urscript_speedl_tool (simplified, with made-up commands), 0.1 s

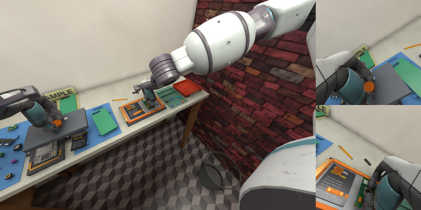R -47 395 428, 1 100 0, -43 0 90, 4, tips 24 39 134, 27 74 136, 8 54 82. L -360 310 225, 1 100 3, 53 2 -85, 28, tips 21 -35 154, 34 -83 155, 9 -83 154. Base. Camera 428, 0 70 71, 100 0 0

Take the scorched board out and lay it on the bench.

right: speedl(in_tool([0.001, -0.003, -0.026, 0.00, 0.00, 0.00]), a=5)
right: rq_move(255)
right: set_thumb([0.000, 0.000, 0.000])
right: set_index([0.000, 0.000, 0.000])
right: set_middle([0.000, 0.000, 0.000])
left: speedl(in_tool([0.000, 0.000, 0.000, 0.00, 0.00, 0.00]), a=5)
left: rq_move(229)
left: set_thumb([0.000, 0.000, 0.000])
left: set_index([0.000, 0.000, 0.000])
left: set_middle([0.000, 0.000, 0.000])
set_base([0.000, 0.000, 0.00])
